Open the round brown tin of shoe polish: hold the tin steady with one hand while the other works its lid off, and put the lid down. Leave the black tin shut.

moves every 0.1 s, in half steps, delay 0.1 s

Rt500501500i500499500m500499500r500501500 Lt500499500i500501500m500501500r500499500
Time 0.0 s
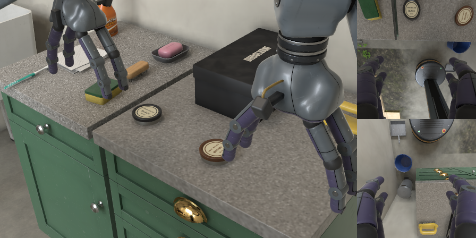C533 R536604379500600500425500566151t522413676i522587676m478587676r478413676e542581282 L449608465500600500575500434151t522588676i522412676m478412676r478588676e353586440

R497502508502498500500t500509500i500491500m500491500r500509500 L500500498498500498500t500491500i500509500m500509500r500491500
R493508521506496497500t500512500i500488500m500488500r500512500e502486504 L501502494494498497500t500488500i500512500m500512500r500488500e492492501
R483516544509494493500t500511500i500489500m500489500r500511500e505472509 L501506490485496494500t500489500i500511500m500511500r500489500
R474522570515490490500t500508499i500490499m500490499r500510499e503478524 L500508486476494489500t500492500i500511500m500511500r500489500
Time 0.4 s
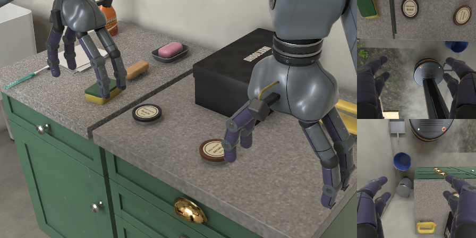C533 R535606382502600503424500565135t522423676i522577676m478577676r478423676e542580282 L449609464502600496576496435136t522577676i522423676m478423676r478577676e352585440

R468530587519486490500t500505500i500489500m500489500r500511500e498500532 L500512484472492485500t500495500i500511500m500511500r500489500
R467532593523484489500t500505500i500489500m500489500r500511500 L502514482470492486500t500495500i500511500m500511500r500489500
R467534593523484489500t500506500i500488500m500488500r500512500 L504514479468492486500t500494500i500511500m500511500r500489500
R467534593523484487500t500508500i500496500m500496500r500504500 L503512477468492486500t500493500i500511500m500511500r500489500
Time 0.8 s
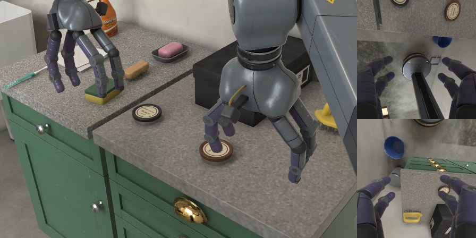C533 R529612402509598517417498556115t522430676i522564676m478564676r478436676e542579290 L450612460513596475578475442115t522570676i522435676m478435676r478565676e348587439

R467534595525484487500t500508500i500496500m500496500r500504500 L501512478468492486500t500492500i500511500m500511500r500489500
R467534595525486487500t500508500i500496500m500496500r500504500 L502512480468492484500t500492500i500511500m500511500r500488500
R467534595525486487500t500500501i500494500m500494500r500506500 L502514480468492484500t500491500i500505500m500505500r500495500
R465534595525484487500t500510500i500477498m500477498r500523498 L502514480468492486500t500491500i500505500m500505500r500495500
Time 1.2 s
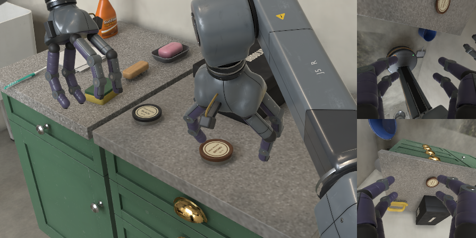C533 R522620424515593534411498546099t522440676i522558676m478558676r478442676e539583300 L451614454526585454577453456093t522560676i522448676m478448676r478551676e343590436

R467534591523484489500t500503500i500499500m500499500r500501500 L503514477468494486500t500491500i500504500m500504500r500497500
R470532586523484489500t500502499i500501500m500501500r500499500 L503514477470492486500t500502500i500502500m500502500r500498500
R477528571519488490500t500498500i500511501m500511501r500489501 L501514478470492486500t500493499i500516498m500516498r500485498
R482518549513492492500i500506500m500506500 L501514478468492486500t500496500i500501500m500501500r500499500
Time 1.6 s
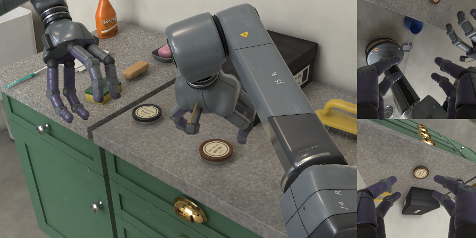C533 R515627444518585549406499534090t522443676i522552676m478552676r478448676e535588310 L452617448537569438573437473083t522554676i522452676m478452676r478548676e338593433

R489508528510496497500 L503514477468492486500t500496500
L503514475468492484500t500499500
L503514475468492484500
L503516475468492486500t500499500
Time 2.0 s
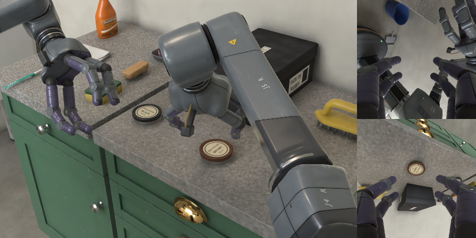C533 R513629449518582554405500532094t522443676i522557676m478557676r478444676e533590313 L453619443548547426565425495076t522548676i522453676m478453676r478547676e334597430

R500500500 L503516477470492486500
L504516479472494487500
L502512484476494489500e491512489
L502508486483496492500
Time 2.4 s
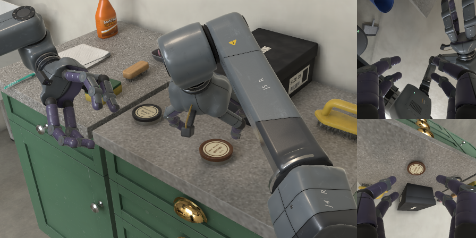C533 R513629449518582554405500532094t522443676i522557676m478557676r478444676e533590313 L454622438556524421557419516076t522548676i522453676m478453676r478547676e331602426

L501504492491498495500
hold
hold
R503510506t500501500i500499500m500499500r500501500
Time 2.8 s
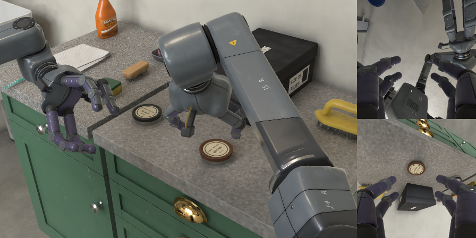C533 R513629449518582554405500532094t522443676i522557676m478557676r478444676e533590313 L455622437558518421554419522076t522548676i522453676m478453676r478547676e329603425

R504522514t500505500i500493500m500493500r500506500
R507540525t500500499i500499500m500499500r500500499
R512554535t500505500i500493500m500493500r500507500
R513562539500498500500t500499500i500503500m500503500r500497500
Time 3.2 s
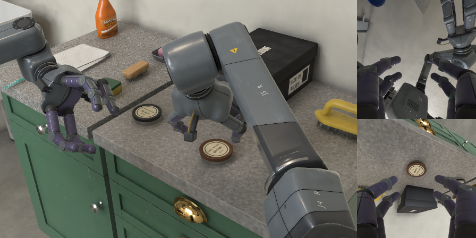C533 R515635453518582554405500532089t522445676i522553676m478553676r478446676e531591315 L455622436558518421554419521076t522548676i522453676m478453676r478547676e330603425

R513558539t500499500r500498500
R510542529i500504500m500504500
R504526516502500498500
R501514506
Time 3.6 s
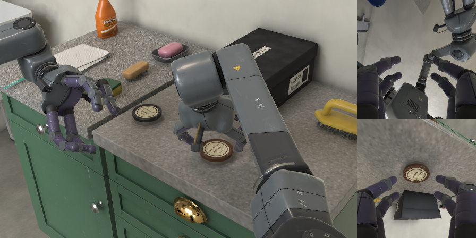C533 R517646461518582554405500531091t522445676i522555676m478555676r478445676e527595321 L455622437558518421554419521076t522548676i522453676m478453676r478547676e330603425

hold
hold
hold
R502502502t500501500i500499500m500499500r500501500
R503506506t500505500i500494500m500494500r500506500
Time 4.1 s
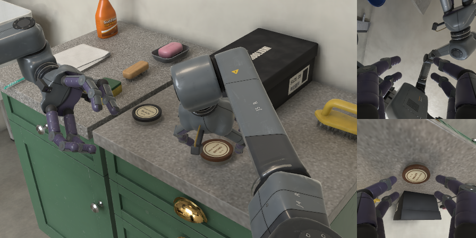C533 R517648461518582554405501531091t522444676i522555676m478555676r478445676e526596321 L455622437558518421554419521076t522548676i522453676m478453676r478547676e330603425

R503512510t500501500i500499500m500499500r500501500
R503516512
R506518513500502502500
R505518511
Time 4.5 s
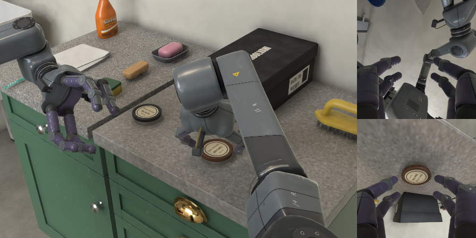C533 R518650463518582554405501531087t522446676i522553676m478553676r478447676e525596323 L455622437558518421554419521076t522548676i522453676m478453676r478547676e330603425

R503512510
R503508506
hold
hold
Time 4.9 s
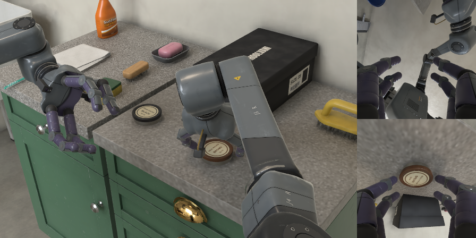C533 R519653466518582554405500532089t522446676i522554676m478554676r478446676e523597325 L455622437558518421554419521076t522548676i522453676m478453676r478547676e330603425

Rt500504500i500496500m500496500r500504500
Rt500505500i500495500m500495500r500505500
Rt500505500
Rt500505500i500495500m500495500r500505500
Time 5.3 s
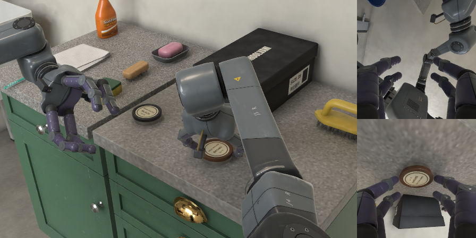C533 R519653466518582554405500532081t522450676i522550676m478550676r478450676e523597325 L455622437558518421554419521076t522548676i522453676m478453676r478547676e330603425

Rt500505500i500495500m500495500r500505500
Rt500505499i500492499m500492499r500508499
Rt500517498i500475496m500476496r500524496
Rt500528494i500459489m500462490r500538490
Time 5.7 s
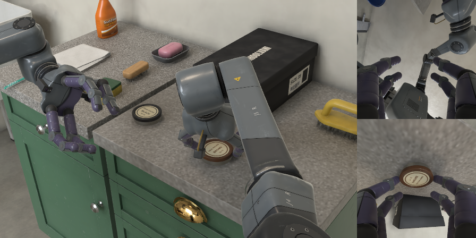C533 R519653466518582554405500532076t522453676i522548676m478543676r478457676e523597325 L455622437558518421554419521076t522548676i522453676m478453676r478547676e330603425

Rt500531493i500456488m500465489r500535489
Rt500531492i500456487
Rt500539489i500449483m500485494r500515494
Rm500492498r500508498
